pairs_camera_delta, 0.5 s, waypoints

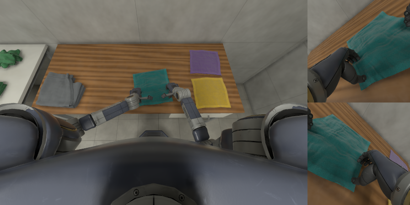R 114 -76 838, -7 33 94, -19 -93 32, 57, tips 15 10 125, 21 82 125, 4 82 125, -13 84 122, -27 85 109. L -104 -43 826, 7 32 95, 12 94 -33, 58, tips 15 -10 124, 21 -83 125, 4 -83 125, -12 -84 122, -28 -86 109. Base. Head 0 69. Camera 1600, 0 -36 -93

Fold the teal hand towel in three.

R: position x=-14 y=-81 z=+30 rotation rx=-1.2 ry=+0.2 rz=-0.2 thumb thumb_x=+0 thumb_y=+0 thumb_z=+0 index index_x=+0 index_y=+0 index_z=+0 middle middle_x=+0 middle_y=+0 middle_z=+0 ring ring_x=+0 ring_y=+0 ring_z=+0 little little_x=+0 little_y=+0 little_z=+0 | L: position x=-14 y=-81 z=+30 rotation rx=-1.2 ry=+0.1 rz=+0.0 grip=-1 thumb thumb_x=+0 thumb_y=-1 thumb_z=+0 index index_x=+0 index_y=+0 index_z=+0 middle middle_x=+0 middle_y=+0 middle_z=-1 ring ring_x=+0 ring_y=+0 ring_z=+0 | base forward=+0 left=+0 turn_left=+0.0 | head pan=+0.1 tilt=-0.1
